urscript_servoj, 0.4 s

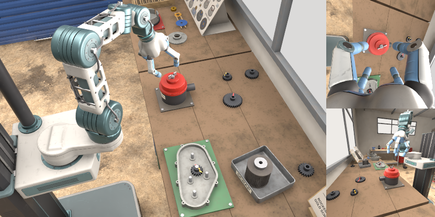R joints 10 -62 -8 120 13 48 79, 491 220 233, 31 16 -94, 76 -63 15, 92, tips 0 -56 158, 55 0 157, 0 55 158, -55 0 157. Torso joints 575. Camera 305 -727 1024, 12 66 -74, 96 -25 -7
servoj([0.1784, -1.0784, -0.1320, 2.0888, 0.2227, 0.8449, 1.3738])
rq_move(109)
set_thumb([0.000, -0.056, 0.158])
set_index([0.055, 0.000, 0.157])
set_middle([0.000, 0.055, 0.158])
set_ring([-0.055, 0.000, 0.157])
set_torso([0.575])

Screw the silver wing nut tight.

servoj([0.1594, -1.2472, -0.3776, 2.2985, 0.4152, 0.7161, 1.3941])
rq_move(74)
set_thumb([0.000, -0.067, 0.158])
set_index([0.067, 0.000, 0.158])
set_middle([0.000, 0.067, 0.158])
set_ring([-0.067, 0.000, 0.157])
